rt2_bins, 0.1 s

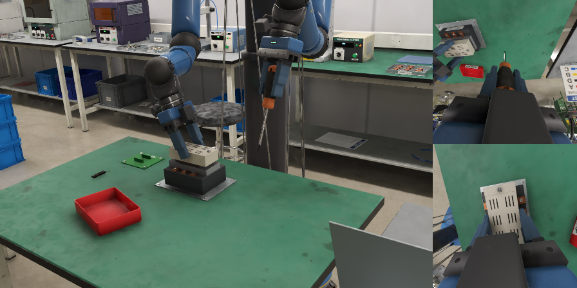R 572 -89 98, 15 38 -91, 93 -37 0, 56. L 603 127 271, 32 -19 -93, 63 77 6, 31. Base. Camera 1668 281 560, -90 -25 -36, -25 97 -5

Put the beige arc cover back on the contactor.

0 128 128 126 128 128 128 136 128 128 128 128 128 128 254 128 128 128
